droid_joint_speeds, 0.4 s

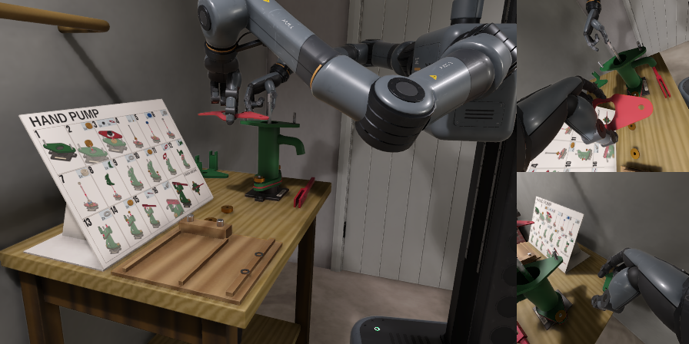R joints 56 90 -57 130 79 -39 64, 550 -147 203, -7 49 -87, 99 13 0, 23, tips 16 19 124, 26 73 125, 6 44 75, -13 40 66. L joints 47 54 -17 102 94 -92 -31, 572 188 227, 0 1 -100, -22 97 1, 45, tips 17 -5 124, 27 -88 125, 6 -44 73, -13 -40 65. Torso joints 550. Base. Camera 397 1016 326, 13 -96 -26, -99 -14 1

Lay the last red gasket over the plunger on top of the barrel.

[0.00, 0.00, 0.00, 0.00, 0.00, 0.00, 0.00, 0.76, 0.000, 0.000, 0.000, 0.000, 0.000, 0.000, 0.000, 0.000, 0.000, 0.000, 0.000, 0.000, 0.21, -0.11, -0.08, 0.15, -0.02, -0.03, 0.35, 0.55, 0.000, 0.000, 0.000, 0.000, 0.000, 0.000, 0.000, 0.000, 0.000, 0.000, 0.000, 0.000, 0.000, 0.000, 0.000, 0.000]
